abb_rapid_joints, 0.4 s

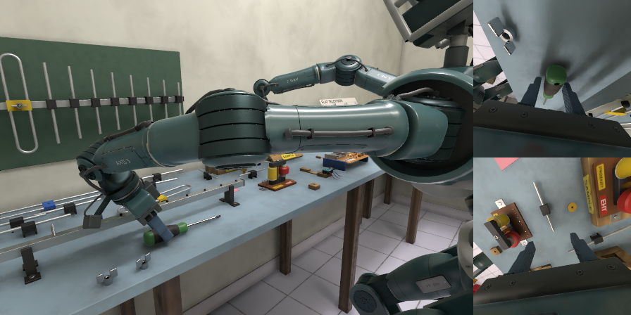R joints 116 10 -129 60 -50 78 144, 580 -105 125, 0 0 -100, 95 -31 0, 70. L joints 99 61 -117 60 132 -84 -109, 487 428 24, -9 -48 -87, 98 -18 0, 43. Torso joints 245. Base. Camera 4 739 323, 62 -75 -24, -77 -64 -2
T_ROB_R: MoveAbsJ [116.3,9.7,-129.1,59.5,-49.5,77.7,143.8], vmax, fine, tool0;
T_ROB_R: g_MoveTo 69.8;
T_ROB_L: MoveAbsJ [98.5,60.9,-116.6,60.3,132.0,-84.1,-108.9], vmax, fine, tool0;
T_ROB_L: g_MoveTo 42.6;
Set_torso [244.6];
Set_base [0.0,0.0,0.0];

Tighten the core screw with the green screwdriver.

T_ROB_L: MoveAbsJ [101.2,61.7,-115.6,61.4,130.8,-86.7,-106.8], vmax, fine, tool0;
Set_base [-0.2,0.0,0.0];
